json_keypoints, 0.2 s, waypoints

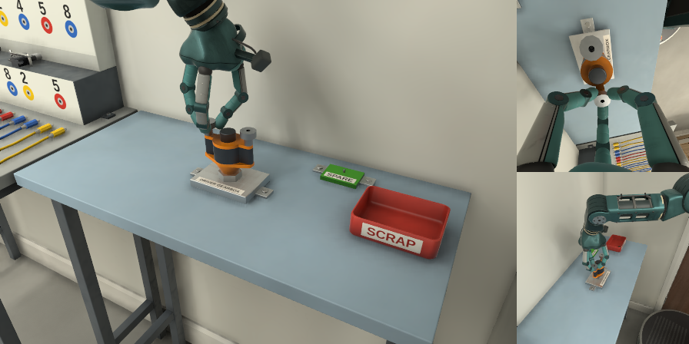R 472 270 109, -12 7 -99, -87 46 14, 19, tips 0 -17 151, 14 8 151, -17 10 152. Base. Camera 54 -204 393, 64 56 -52, 66 -75 -1
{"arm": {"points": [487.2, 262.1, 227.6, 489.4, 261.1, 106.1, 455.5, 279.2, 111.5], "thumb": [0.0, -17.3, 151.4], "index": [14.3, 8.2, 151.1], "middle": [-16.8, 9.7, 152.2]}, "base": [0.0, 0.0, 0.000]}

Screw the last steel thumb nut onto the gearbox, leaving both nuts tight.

{"arm": {"points": [482.0, 257.1, 227.5, 478.4, 260.9, 107.0, 465.5, 280.4, 110.3], "thumb": [0.0, 1.2, 141.6], "index": [-8.4, -4.6, 135.8], "middle": [10.2, -6.3, 134.1]}, "base": [-0.2, 0.0, 0.000]}
